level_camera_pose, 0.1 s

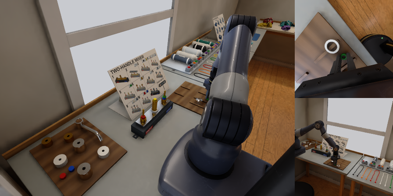R 421 626 831, 0 100 0, 48 0 -88, 19. Base. Camera 655, 2 61 79, 100 -3 0
R605656458500600500548500412019 B500500500

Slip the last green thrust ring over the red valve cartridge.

R604649457500600500547500412010
